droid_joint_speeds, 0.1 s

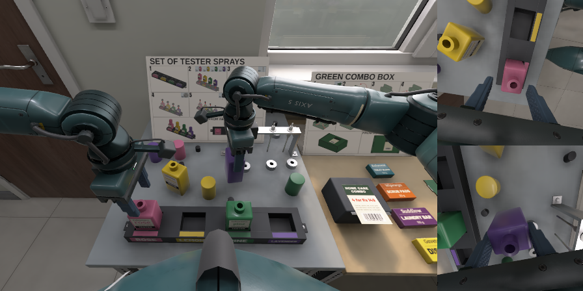R joints 84 22 -86 94 -95 92 -26, 455 -45 118, 0 0 -100, 99 14 0, 57. L joints 112 50 -114 133 -85 75 -14, 326 170 138, 1 0 -100, -100 6 -1, 59. Torso joints 373. Base. Head 0 45. Camera 111 0 504, 71 0 -70, 0 -100 0

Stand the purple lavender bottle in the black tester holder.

[-0.04, 0.49, 0.09, 0.78, 0.03, 0.07, 1.93, 0.53, 0.10, -0.49, 0.04, -0.76, 0.34, -0.02, -1.03, 0.47, 0.002, 0.000, 0.000, 0.00, 0.00, 0.00]
